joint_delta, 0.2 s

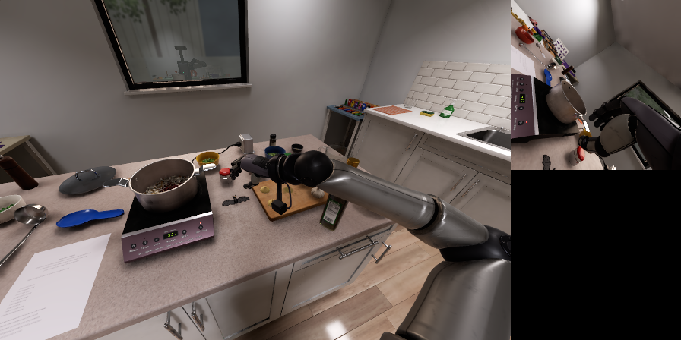R joints 120 75 84 125 -91 -38 16, 484 -108 1176, 45 27 -85, 63 58 52, 27, tips 13 19 105, 18 59 106, 3 58 105, -10 60 102. Torso joints 775. Base. Head -19 35. Camera 133 -31 1465, 77 -26 -58, -32 -95 0

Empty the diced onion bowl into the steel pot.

R429401491493393562582501t500500500i500500500m500500500r499500500 B500500500
